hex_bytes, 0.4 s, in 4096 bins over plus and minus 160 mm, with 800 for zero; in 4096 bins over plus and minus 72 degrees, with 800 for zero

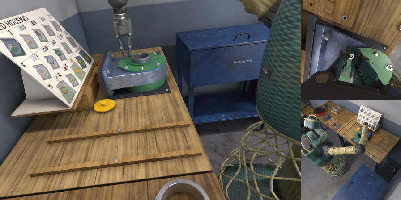R -140 280 851, -1 100 1, 99 0 14, 13. Base. Camera 1266, -5 55 83, 100 9 0

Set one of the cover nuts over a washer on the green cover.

8097F98037F77FABA0EC9800800800
